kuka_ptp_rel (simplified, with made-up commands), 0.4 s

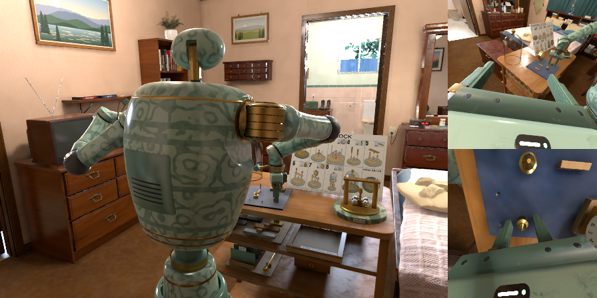R joints 89 19 -113 87 -119 75 -70, 477 -83 23, 0 0 -100, 86 51 0, 42. L joints -38 35 78 123 -78 91 -85, 277 454 331, 77 -59 -26, -63 -77 -11, 110. Torso joints 320. Base. Camera -656 -623 537, 79 57 -23, 58 -82 -2

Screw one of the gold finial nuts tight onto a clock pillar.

R: PTP_REL {A1 -0.08, A2 -0.10, A3 0.00, A4 -0.18, A5 0.05, A6 0.00, A7 -0.10}
R: GRIP(0.1)
